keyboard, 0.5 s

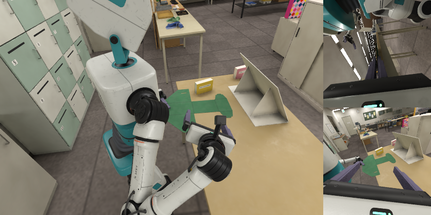R 116 462 448, 13 38 91, 90 33 -27, 128. L -35 772 886, 42 0 -91, 0 100 0, 6. Base. Camera 776, -7 65 76, 99 11 0

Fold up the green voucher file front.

R> d38 f28 w22 k1 q1 l1 x39 L> d3 r3 s31 e1 l6 x6
